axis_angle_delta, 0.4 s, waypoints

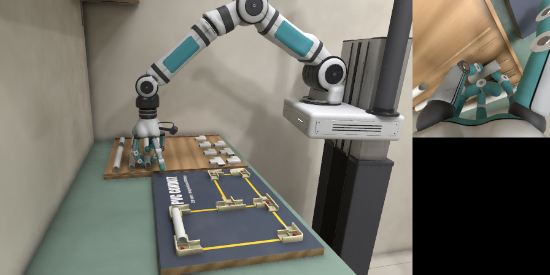R 668 129 33, 0 0 -100, 97 23 0, 28, tips 0 -8 145, 111 -36 130, 17 23 146, -17 23 146, 20 6 93. Base. Camera 468 1034 387, 1 -96 -28, -100 -1 3

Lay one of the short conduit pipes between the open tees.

position: -3.8 3.2 4.4; rotation: 0.16 0.02 0.99 11.0; gripper: 1.3; thumb: 0.0 0.7 -0.4; index: 0.1 0.0 -0.1; middle: -0.2 -0.6 -0.2; ring: 0.2 -0.6 -0.2; little: 0.0 0.0 0.0
base: 0.0 0.0 0.0
